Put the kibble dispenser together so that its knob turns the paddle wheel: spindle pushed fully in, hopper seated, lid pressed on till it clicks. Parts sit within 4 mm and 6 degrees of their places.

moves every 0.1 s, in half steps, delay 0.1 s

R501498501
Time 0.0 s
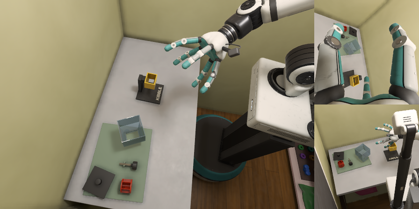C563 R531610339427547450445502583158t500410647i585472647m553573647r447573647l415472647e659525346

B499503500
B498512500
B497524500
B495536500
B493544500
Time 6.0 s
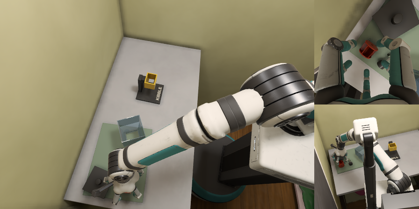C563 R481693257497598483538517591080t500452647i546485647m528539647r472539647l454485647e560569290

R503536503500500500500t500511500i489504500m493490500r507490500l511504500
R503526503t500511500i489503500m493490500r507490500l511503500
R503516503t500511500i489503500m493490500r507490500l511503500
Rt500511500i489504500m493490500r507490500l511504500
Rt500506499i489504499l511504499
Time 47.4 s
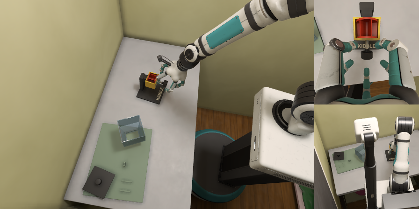C563 R525678375467594511590528532078t500453647i544486647m528539647r473537647l455485647e596536337

R494500503
R486502506
R476504508
R471504511
R473502510
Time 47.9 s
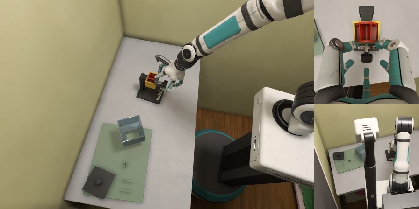C563 R521679376467594511591528532078t500453647i545486647m528538647r472538647l456485647e592539338

R479498508
R486490506500500500500
R490486504
R486490506
R480496506r502497499
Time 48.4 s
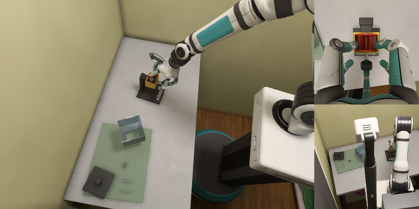C563 R516678378468594511591528532081t500453647i545486647m528538647r470541647l456485647e591540338

R479498508r504495499
R482498507
R486498506r506493499
R490498504r506492498
R494498503r506492498
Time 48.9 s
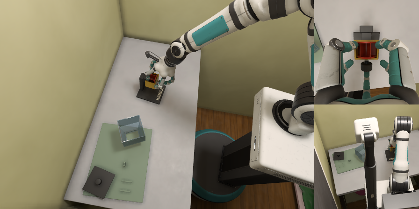C563 R511678379468594511591527532081t500453647i545486647m528538647r470542647l456485647e588542339

Rr506492498
R503498500r506492499
R508498500
R511498497r505492499
R511500497
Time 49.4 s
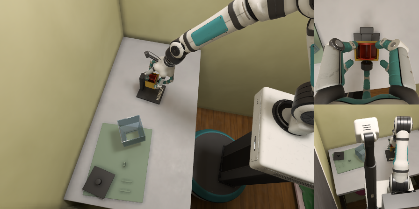C563 R511678379468594511591528532078t500453647i545486647m528538647r473538646l456485647e589541339

hold
R504498501r501498499
Rr500499500
Rr499500500
R503498500t500499500i501499500m501500500r498502500l499500500
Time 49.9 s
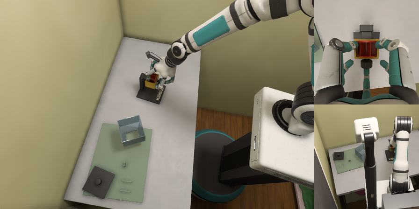C563 R512678379467594511591528532075t500453647i545486647m528538647r475534646l456485647e589541339

R508490497t500495500i504498500m503503500r496506500l495499500
R513480493t500492500i508497500m505506500r493509501l492498500
R511470480497500500500t500490500i510497500m506509500r492511501l490497500
R503466462494498503500t500489500i511497500m506509500r492511501l489496500
R489468437492498503500t500489500i511497500m507509500r493511500l489496500
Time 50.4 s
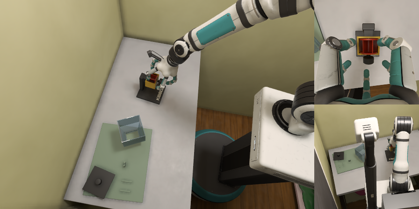C563 R514673374467594509590529532099t500442647i555482647m534546647r466546647l445482647e593537336

R476470418492498503500t500489500i511496500m507509500r493510500l489496500
R465476409490498504500t500489500i511496500m507510500r493510500l489497500
R463480406489498506500t500489500i511496500m507510500r493509500l489497500
R463482406489498506500t500489500i511496500m507510500r493509500l489497500
R460484406489498506500t500489499i511497499m506509499r493509499l489496499
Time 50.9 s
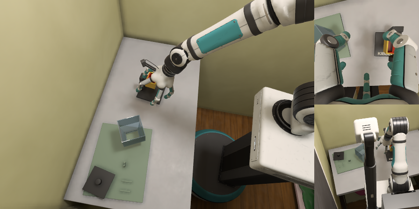C563 R504667350463593500588535530135t500424647i572477647m545561647r456561647l428477647e594535327

R460486406489498506500t500491500i511497499m506509499r494509499l489496499
R458488408489498506500t500492500i511497499m506509499r494509499l489496499
R457488409489498506500t500496501i507497500m505506500
R458488410490498504500t500495500l497499500
R461490416490498504500
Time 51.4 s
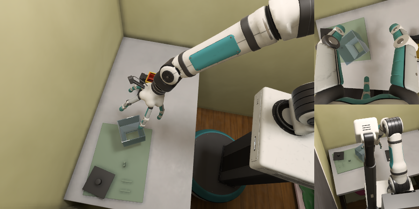C563 R492664325459591492586542528158t500412647i586472646m553573646r447573646l414472646e590536319

R467492427490498504500
R476494450492498503500
R485494469
R495496487
hold
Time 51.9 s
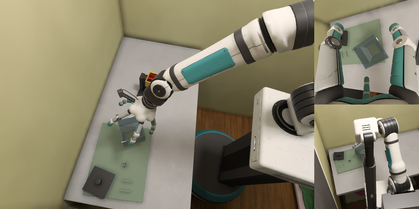C563 R486663312457589487585545527158t500409647i585472646m553573646r447573646l414472646e587537316

R504498501499500501500
hold
hold
R500510503t500502500i498501500m499499500r502498500l502501500
R499524501t500506500i495502500m496496500r504495500l505502500
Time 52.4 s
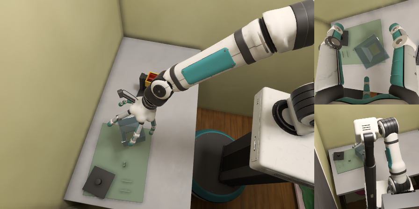C563 R486664312457589486585545527158t500410647i585472647m553572647r448572646l415472647e587538316

R500544503t500509500i492503500m495493500r505493500l508503500
R501560501t500510500i491503500m494492500l509503500
R503568503501500501500t500508500i496502500m497496500r503496500l504501500
R504568501t500502500i496502500m497497500r503496500l504501500
R504562501i497501500m498498500l503501500
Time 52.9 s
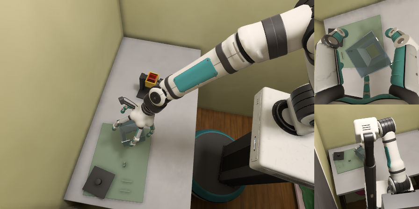C563 R485680313457589487585545527140t500423647i575476647m546564647r454563646l425476647e577545316

R504552501t500500499
R501536501t500501500i500499500m501500500l501500500
R501522501t500503501i494502501m496494501r504494501l506502501
R503510500t500501500i499500500m500499500r500499500l501500500
R504502501t500502500i497501500m499498500r502498501l503501500
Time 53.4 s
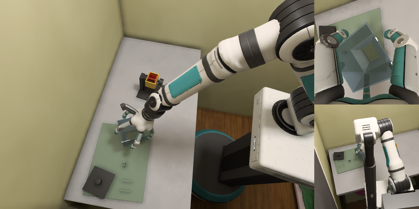C563 R485689313457589487585545527133t500423647i570477647m543560647r457559647l430477647e572550317

Rt500501499i502499499m501502499r498502499l498499499
Rr499502500
Ri500500499m500500499r500500499l500500499
Ri496502500m498496500r503496500l505502500
Ri492503500m495494500r505493500l508503500
Ri490503500m494492500r500499500l510503500
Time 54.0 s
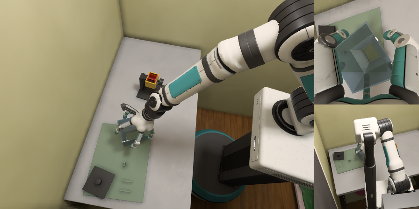C563 R486689313457589487585545527133t500423646i569478646m543560646r457560646l432478646e572550317

Ri489503500m500500501l510503500
Ri489503500l511503500
Ri490504500m502501500l505502500
Rt500509501i495502500m494491500r505492501l505502500
Rt500515502i489503500m489484500r511485501l513504500
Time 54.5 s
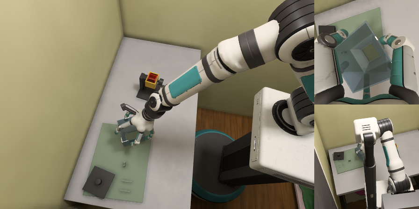C563 R485689313457589487585545527131t500423646i557482646m542558647r457559646l441482646e572550317

Rt500519501i482505498m486479499r515480500l520505498
Rr513481500l520505498
Ri482505498m489481500r510482500
Rm490481500r509482500
Rm491481500r508482500
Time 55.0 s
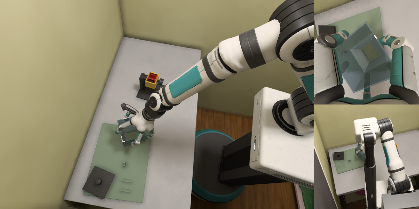C563 R486689313457589487585545527125t500425646i556482647m538556647r461557647l442482647e572550317

hold
hold
R500492500
R501482501i482504498m492480500r507481500l520503498
R503464514499492501500
R509448531500482500500i481503497m494481499l521503497
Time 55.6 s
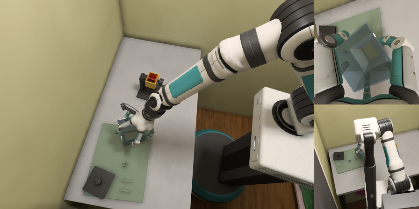C563 R486687313457589486585545528124t500425646i556483647m537556647r462556647l442482647e574548317

R518438556500474500500
R523436574500470500500m495481499r505482499
R526436586500468500500
R526438589500466500500r504482499
R526442591500466500500
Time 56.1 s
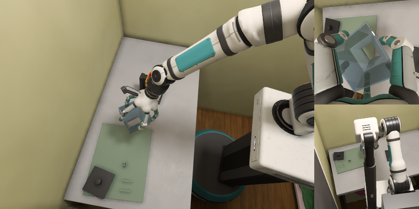C563 R491671330462589476575545549123t500425646i556482647m538555647r462556647l443482647e584541327

R528446593501466499500m496481499r503482499
R526448594501466499500
R526448594501466499500
R528452596500468500500t500517502m497481500r502482500
R528454596500468500500
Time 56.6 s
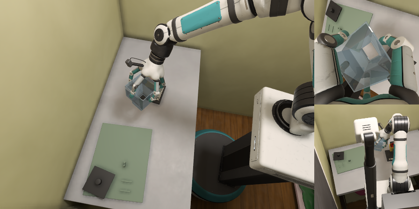C563 R498657354472590466556544570124t500425646i556482647m538555647r462556647l442482647e589541338

R529458597501466499500
R528460596503466500500
R526472586501470501500m498482499r501483500l522503497
R521486573500476500500
R515502548501484499500
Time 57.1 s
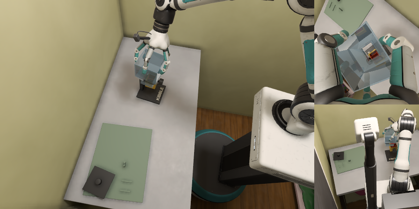C563 R505648379483590460533544584124t500425646i556482647m538555647r461555647l443482647e588547349

R508512521501492499500i480503497m499482499r500483500l521502497
R504510504500496500500
R503504500
Rm500482500r500483500
hold
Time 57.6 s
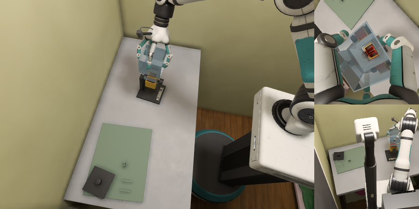C563 R506650383486590459528543586124t500424646i556482647m538555647r461555647l443481647e587549351

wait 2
R501496499
hold
R501498499
hold
Ri480502497m500483499r499484500l521501497
hold
R504498498
R504502498503500500500
R504508498504502498500
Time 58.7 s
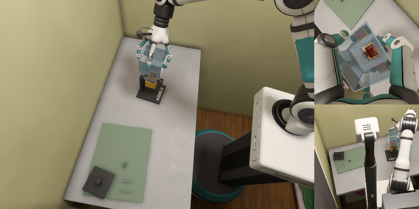C563 R506651383486590460528543586124t500424646i556481647m538555647r461555647l443481647e587549351

R504514498504502498500
R504518498
R503516500
R503514500
R503510500i479501497m501484500r500485500
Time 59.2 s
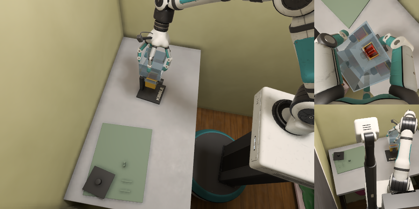C563 R507655383486591461529541586124t500424646i556481647m538555647r461555647l443481647e586549351

R501508499
R501506499
R503506500
R503502500
Rt500519502i481501497l521501497
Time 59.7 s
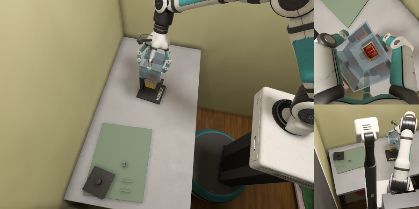C563 R507657383486591461529541586124t500424646i556481647m538554647r461555647l443481647e585550352

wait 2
Rt500511502i488501499m498492500r501493500l513501499
R503498500t500502500i498500500m500498500r500499500l502500500
Rt500499500i501500500m501500500r499500500l499500500
Rm501500500r499500500
Rm501501500r499500500
Rt500500501i501500500m501501500r498501500l499499500
Rt500497500i504498500m503503500r496503500l496498500
R501496499t500496500i511496500m506507500r493507500l489496500
R501486499t500495500i516495500m507508500r493508500l485495500
R501470499t500496501i516495500m508509500r493509500l485496500
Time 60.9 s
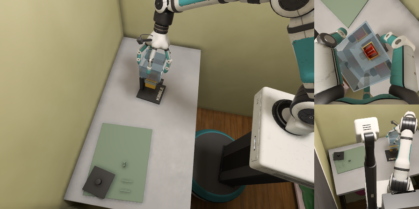C563 R507657383486591461529541586139t500417645i565478647m543561647r456561647l434478647e585550351

R503444500i514496499m507508499r494509499l488496499
R503422500t500495501i511497500m506508500r495507500l489497500
R503412500i508498500m504505500r497504500
R503416497i504499500l496499500
R501436499
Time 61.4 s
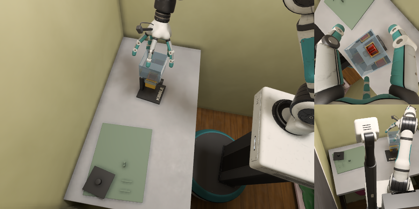C563 R507640383486591462529541587158t500410647i585472647m553573647r447573647l415472647e590544347

R501460499
R501482501
R503492500
hold
hold
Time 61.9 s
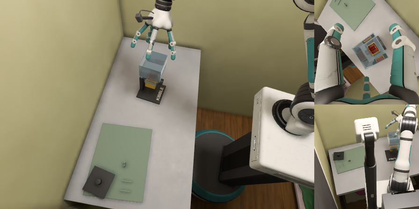C563 R507632383486591461529541586158t500410647i585472647m553573647r447573647l415472647e591543347

R500492492t500504500i497501500m498497500r502497500l503501500
R492488479503500500500t500507500i494502500m496494500r504494500l506502500
R482494455506500500500t500510500i491503500m494492500r505492500l509503500
R472506431507500498500t500510500i490503500m494492500r506492500l510503500
R463516415508498497500t500509499i490503499m494492499r506492499l510503499
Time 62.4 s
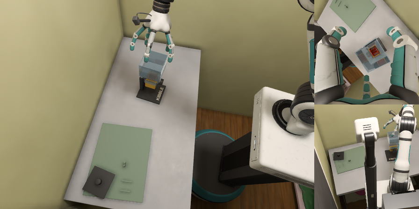C563 R503632374487592464529538588142t500421647i575475647m546564647r453564647l425476647e591541342

R460524409508498497500t500506499i490503499m494492499r506492499l510503499
R460530406508498497500t500505500i490503500m494492500r506492500l510503500
R461532407508498497500t500506500i490503500m494492500r506492500l510503500
R461534407510498498500t500507500i490504500m494491500r507491500l510503500
R463536409508500500500t500508500i489504500m493491500r507491500l511504500
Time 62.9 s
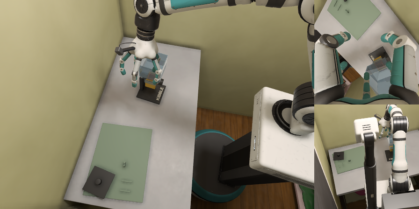C563 R491640350491596472529529591114t500432646i560480647m537551647r463551647l440480646e585541332

R463536409508500500500t500508500i489504500m493491500r507490500l511504500
R461538410508498500500t500508500i489503500m493490500r507490500l511504500
R461538410510498501500t500509500i490503500m493490500r506491500l511503500
R463540412509500503500t500509500i495502500m497496500r503496500l505501500
R463540412509500503500t500509500i496502500m497496500r502497500l504501500
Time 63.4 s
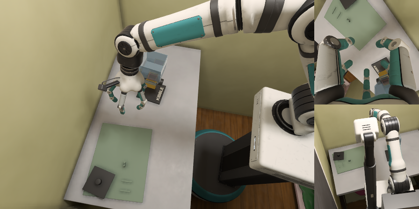C563 R480651325491598481528521594084t500445646i545485647m528538647r472538647l455485647e577546322

R463540412509500503500t500510500m499498500
R463542412509500505500t500505500r501498500
R464542413509500505500t500501500i499500500r500499500
R466544414509500505500t500503500i494502499m496495499r504495499l506502499
R463544415507500507500t500501500i499500500m499500500r501500500l501500500
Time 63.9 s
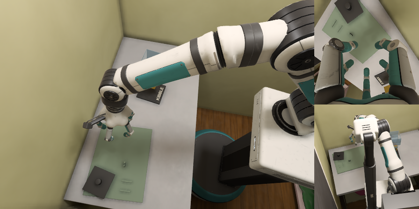C563 R469663302488599489528514595074t500453647i542487647m526536647r474536646l458486646e567554311

R463546415507500507500t500503499i497501499m498498499r502498499l503501499
R464546413506500506500t500501500i502499500m502502500r499502500l498500500
R466548414504502507500
R466550417506502508500
R466550417506502508500
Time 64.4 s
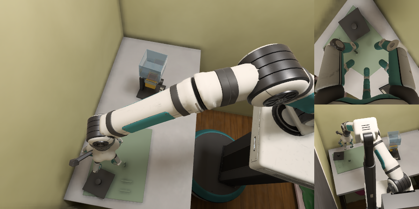C563 R458677279483598496528509596073t500455646i542486646m526536646r474536646l458487646e559568298

R467552419504502510500
R472554428503502508500
R476550441502500507500
R485538464503500506500
R494526480502502504500
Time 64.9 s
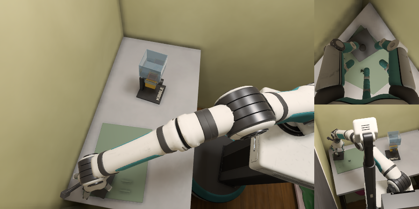C563 R450691261478597500529507596073t500455646i542486646m527536646r474536646l458487646e554586288

R500512494
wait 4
R503496503
hold
hold
R503498503
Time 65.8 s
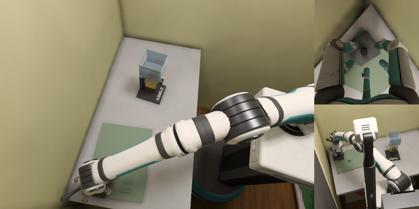C563 R450692260477597500529507595073t500455646i542486646m527536646r474536646l458487646e553587287

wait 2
R504504501t500503500i497501500m498498500r501498500l502501500
R504516501t500505500i496501500m497497500r502496500l504501500
R504534501t500505500i496501500m497497500
R504544501500498500500t500505500i496501500m498496500r502497500l504501500
R503544500t500505500i496501500m498496500r503497500l504501500
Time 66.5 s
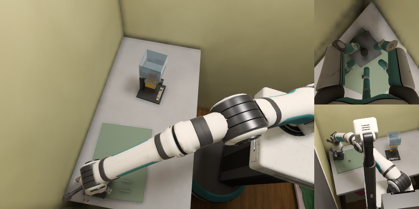C563 R450698261477597500529507595065t500460646i539487646m524533646r476533646l461488646e552591287

R504536501t500505500i496501500m498496500r502497500
R504526501t500505500i496501500m497497500r502497500l504501500
R503514500t500505500i496501500m497497500r502497500
R503506500t500505500i496501500m497497500r502497500l504501500
Rt500505500i496502500m498497500r502497500
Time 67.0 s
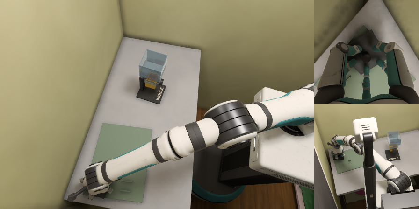C563 R450706260477597500528507596052t500468646i533489646m520528646r479529646l466489646e551596287

R503498503t500505500i496502500m498496500r502497500l503501500
Rt500505500i496502500m498496500r502497500l503501500
Rt500505500i496501500m497497500r502497500l503501500
Rt500505500i496501500m497497500r502497500l503501500
Rt500505500i496501500m497497500r502497500l503501500
